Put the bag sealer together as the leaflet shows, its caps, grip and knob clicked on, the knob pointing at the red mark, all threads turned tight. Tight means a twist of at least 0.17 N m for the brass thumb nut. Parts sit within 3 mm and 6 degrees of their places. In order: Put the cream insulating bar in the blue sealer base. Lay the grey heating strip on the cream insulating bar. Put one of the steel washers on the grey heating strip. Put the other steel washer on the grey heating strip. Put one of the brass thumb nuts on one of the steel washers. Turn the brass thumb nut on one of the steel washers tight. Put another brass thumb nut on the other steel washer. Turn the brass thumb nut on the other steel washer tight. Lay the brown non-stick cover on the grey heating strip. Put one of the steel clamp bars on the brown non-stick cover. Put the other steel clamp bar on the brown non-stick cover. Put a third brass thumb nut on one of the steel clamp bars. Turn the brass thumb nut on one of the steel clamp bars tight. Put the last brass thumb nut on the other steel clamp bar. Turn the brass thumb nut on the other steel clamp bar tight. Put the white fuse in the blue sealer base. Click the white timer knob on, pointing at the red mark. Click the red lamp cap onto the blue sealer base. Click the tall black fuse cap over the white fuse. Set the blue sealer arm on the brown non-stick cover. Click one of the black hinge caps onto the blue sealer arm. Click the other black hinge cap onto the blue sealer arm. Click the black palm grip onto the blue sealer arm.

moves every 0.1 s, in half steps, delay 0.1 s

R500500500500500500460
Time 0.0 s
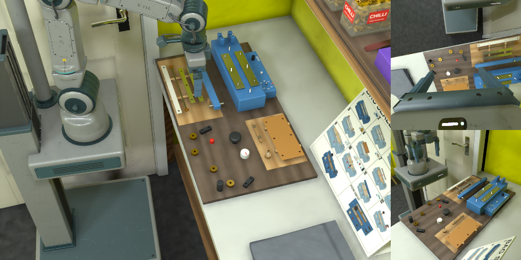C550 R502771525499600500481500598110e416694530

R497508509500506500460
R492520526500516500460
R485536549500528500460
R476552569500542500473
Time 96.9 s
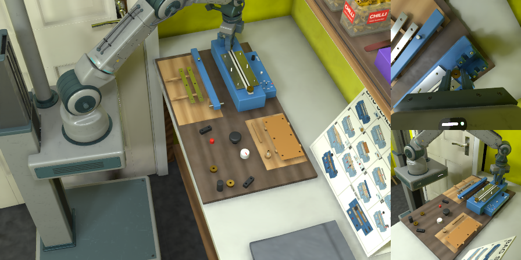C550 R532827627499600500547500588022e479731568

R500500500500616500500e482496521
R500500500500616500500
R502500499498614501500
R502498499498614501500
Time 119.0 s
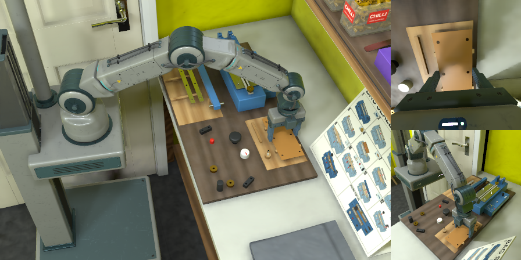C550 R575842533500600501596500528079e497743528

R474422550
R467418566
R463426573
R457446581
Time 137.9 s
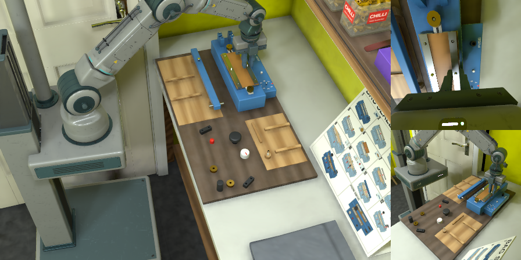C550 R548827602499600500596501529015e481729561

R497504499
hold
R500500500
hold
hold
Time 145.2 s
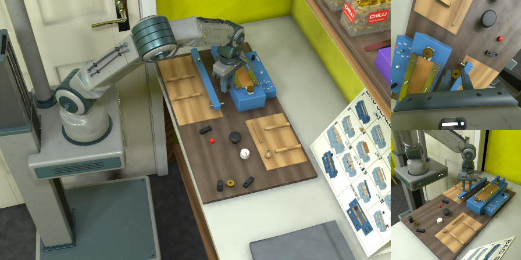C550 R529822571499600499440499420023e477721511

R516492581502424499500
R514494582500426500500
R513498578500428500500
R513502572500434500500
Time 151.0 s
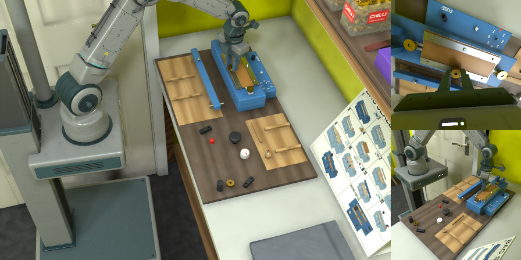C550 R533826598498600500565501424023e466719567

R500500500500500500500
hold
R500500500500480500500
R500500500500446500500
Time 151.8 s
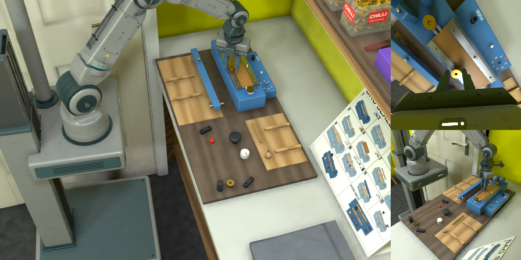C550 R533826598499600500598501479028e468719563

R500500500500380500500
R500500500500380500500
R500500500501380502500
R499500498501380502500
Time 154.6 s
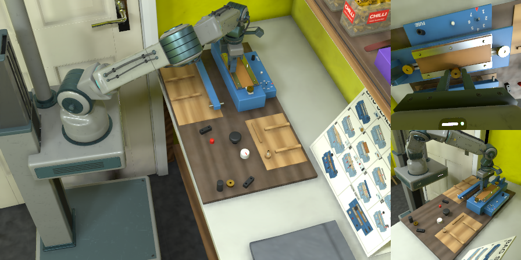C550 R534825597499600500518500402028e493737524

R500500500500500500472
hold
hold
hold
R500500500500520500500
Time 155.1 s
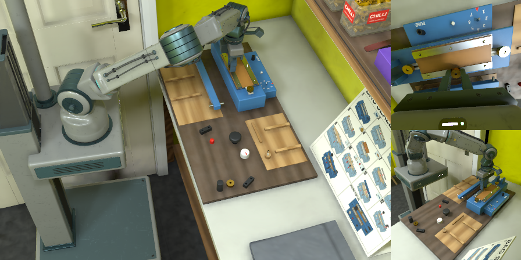C550 R534825598499600500518500402022e493738524

R500500500500554500500
R500500500500586500500
R500500500498608501500e484476522
R500500500498616501500
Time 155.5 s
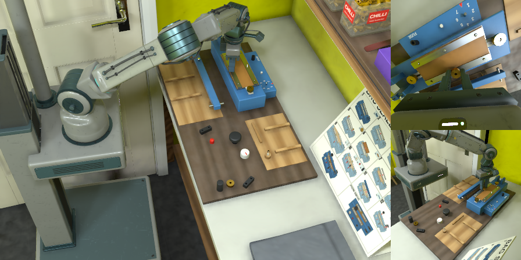C550 R534825598499600500484500401022e492735526

R500500500497620499500
R500500500497620499500
R500500500500620500500
R500500500500620500500
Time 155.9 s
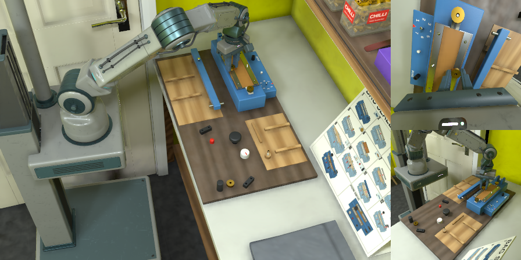C550 R533825598499600500415499447022e487729533

R500500500498620501500e482482529
R500500500498620501500
R500500500500620500500
R500500500500620500500
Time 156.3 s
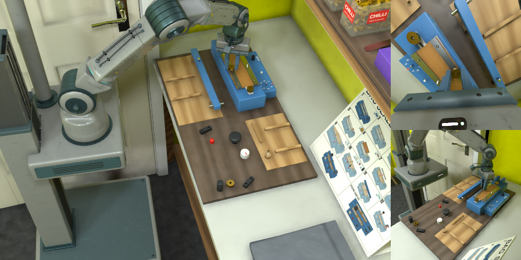C550 R533826598499600500405499531022e483725539

R500500500498620501500
R500500500498618501500
R500500500500618500500
R500500500499620498500e482490527
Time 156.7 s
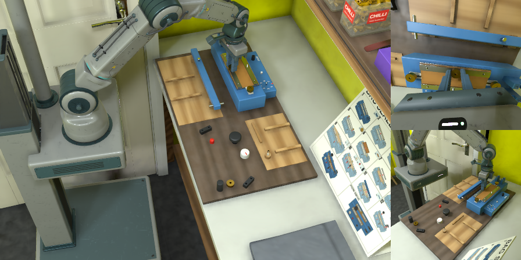C550 R533826598499600500461500592022e479721546

R500500500497620499500
R500500500500620500500
R500500500500620500500
R500500500500620500500
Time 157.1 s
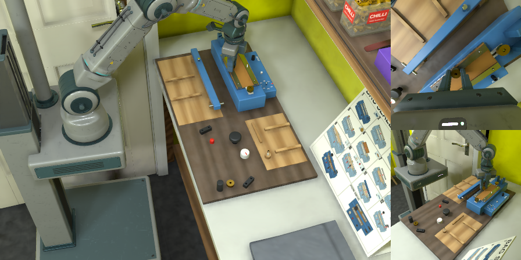C550 R533826598499600500545500589022e475720552

R500500500500620500500
R500500500498620501500
R500500500498620501500
R500500500498620501500e485500526
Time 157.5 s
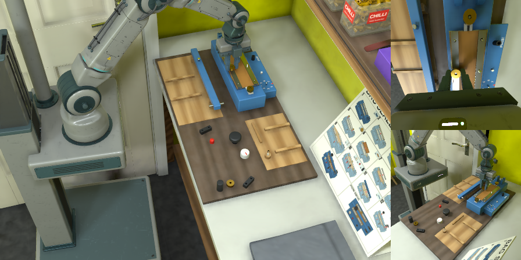C550 R533826598499600500597501523022e471719559

R500500500500620500500
R500500500500608500500
R500500500500586500500
R500500500498558501500
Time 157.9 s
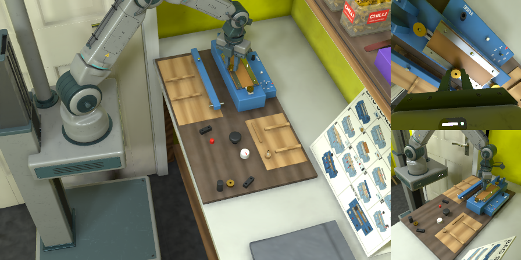C550 R533826598499600500582501443022e468719565

hold
R500500500500506500500
hold
hold
R500500500500500500510
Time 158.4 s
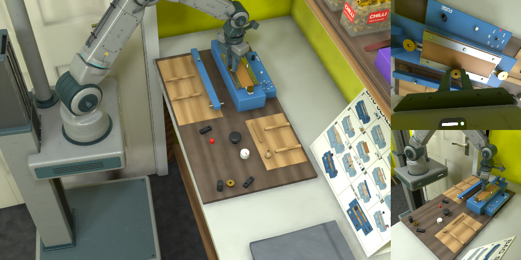C550 R533826598499600500565501424022e467719567

R500500500500500500506
hold
hold
R500500500500482500500
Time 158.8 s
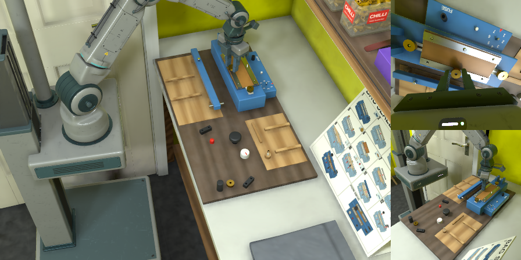C550 R533826598499600500565501424028e467719567

R500500500500448500500
R500498500500418500500
R500498500500398500500
R500500500502390499500
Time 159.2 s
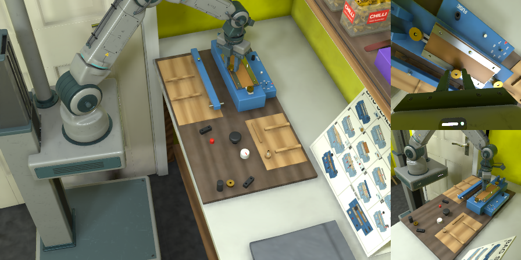C550 R533826598499600500586501449028e468719565

R500500500502386499500
R499500498500386500500e520500464
R500500500500386500500
R500500500501386502500
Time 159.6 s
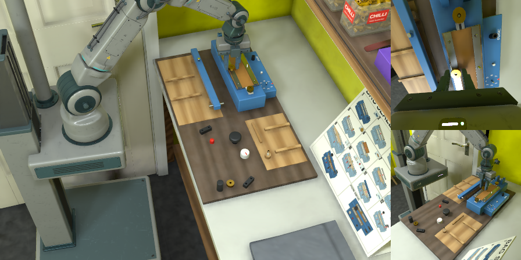C550 R533826598499600500596501527028e471719559

R500500500501386502500
R500500500500386500500
R499500498500386500500
R499500498500386500500
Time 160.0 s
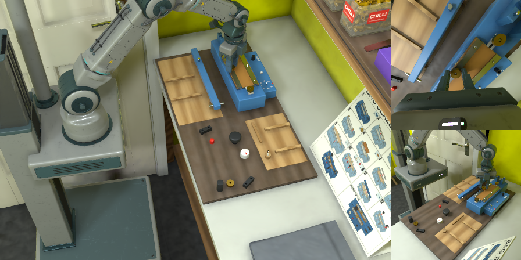C550 R533826598499600500545501589028e475720552

R499500498501386502500
R500500500501386502500e522512463
R500500500500386500500
R500500500500386500500
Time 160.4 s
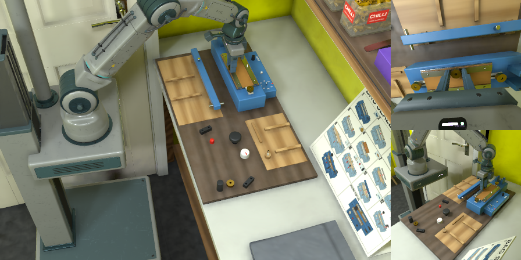C550 R533826598499600500465500594028e479721546

R500500500500386500500
R500500500501386502500
R500500500501386502500
R500500500500386500500e522522465
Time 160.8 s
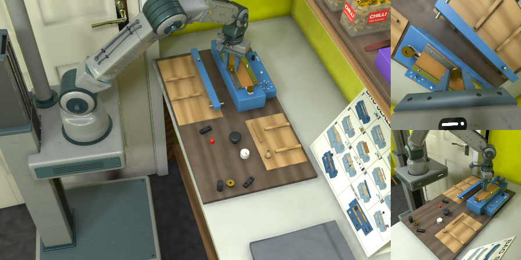C550 R533826598499600500407499538028e482724540

R502500499502386499500
R501500497502386499500
R500500500500386500500
R498500501500386500500
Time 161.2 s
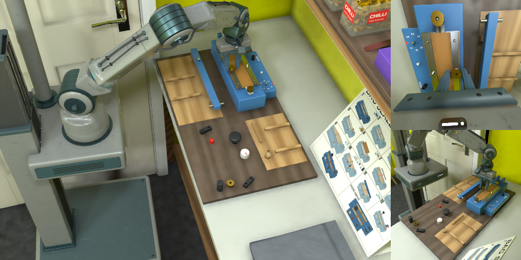C550 R534825598499600500409499458028e487729533

R500500500500386500500
R501500497500396500500e520528472
R500500500500416500500
R500500500500444500500
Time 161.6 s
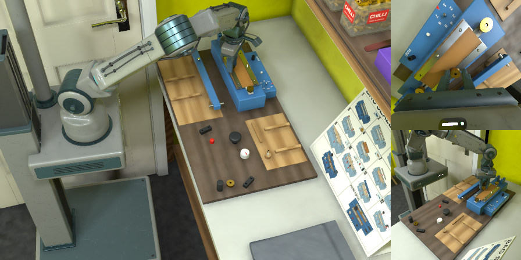C550 R533825597499600500467500405028e491734527

hold
R500500500500494500500
hold
hold
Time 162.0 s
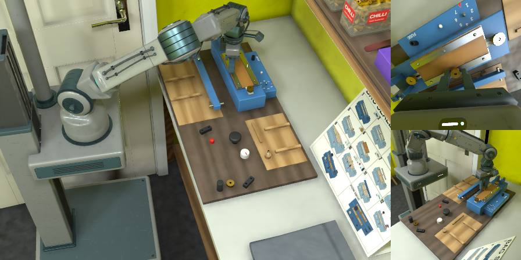C550 R534825597499600500492500400028e492736526

R500500500500500500472
hold
hold
hold
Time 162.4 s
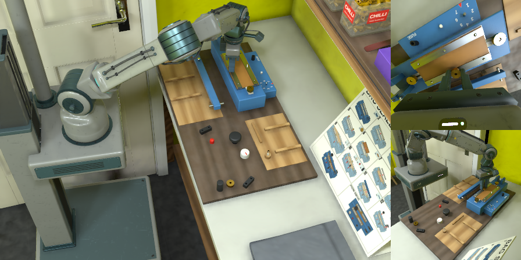C550 R534826598499600500492500400022e492736526

R500500500500520500500
R500500500500552500500
R500500500500582500500
R500500500500602500500
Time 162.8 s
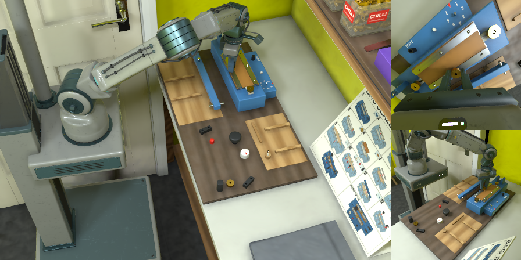C550 R534826598499600500468500405022e491734527

R500500500500612500500e483476525
R500500500500614500500
R500500500500614500500
R500500500498614501500
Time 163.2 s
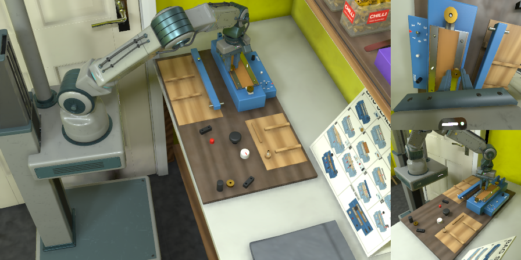C550 R533826598499600500410499456022e488729532

R500500500498614501500
R500500500498614501500e482484529
R500500500498614501500
R500500500500614500500
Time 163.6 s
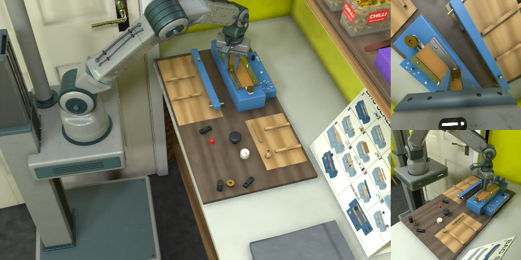C550 R533826598499600500407499536022e483725539

R500500500499614498500
R500500500498614501500
R500500500498614501500
R500500500500614500500e483490526
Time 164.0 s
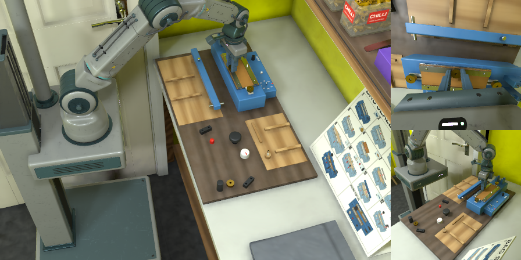C550 R533826598498600500464499593022e479722545

R500500500499614498500
R500500500497614499500
R500500500498616501500
R500500500500614500500
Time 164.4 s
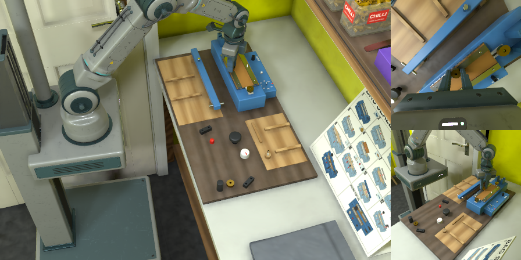C550 R533826598499600500544501590022e475720551

R500500500500614500500
R500500500500614500500e485498526
R500500500498614501500
R500500500498614501500
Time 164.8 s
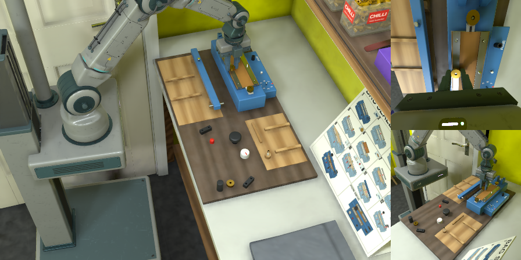C550 R533826598499600500592501538022e472719558

R500500500498614501500
R500500500497614499500
R500500500497604499500
R500500500500584500500e491502518
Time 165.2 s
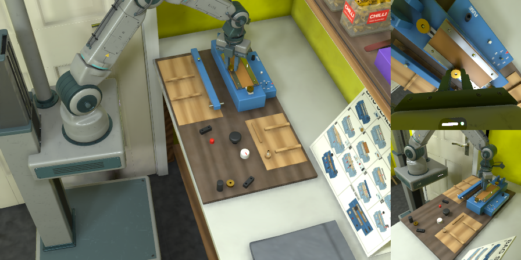C550 R533826598499600500586501449022e468719564

R500500500500556500500
hold
R500500500500506500500
hold
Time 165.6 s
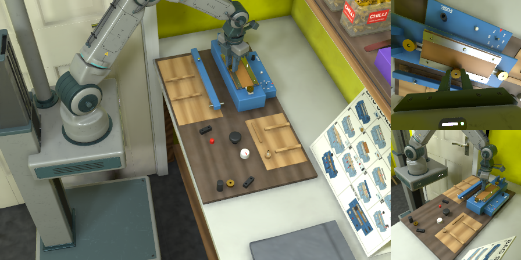C550 R533826598499600500565501424022e467719567

hold
R500500500500500500510
R500500500500500500506
hold
hold
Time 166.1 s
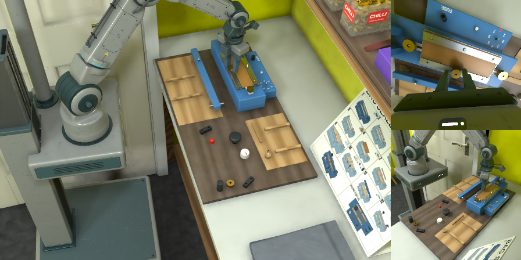C550 R533826598499600500565501424028e467719567

R500500500500480500500
R500500500500448500500
R500498500500418500500
R500498500500398500500
